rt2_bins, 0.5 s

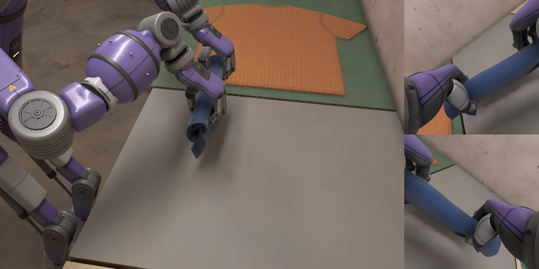R 538 -86 956, -8 0 -100, 100 1 -8, 15, tips 15 28 124, 21 58 125, 4 58 125, -13 54 122. L 536 82 956, -8 0 -100, -100 -1 8, 20, tips 15 -26 125, 21 -61 126, 4 -61 125, -13 -54 122. Base. Camera 665 -841 1508, -13 77 -62, 98 18 1

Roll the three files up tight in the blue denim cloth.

0 128 128 128 128 128 128 219 128 128 128 128 128 128 128 128 128 128 128 128 128 128 128 128 128 128 242 128 128 128 128 128 128 128 128 128 128 128 128 111 125 128
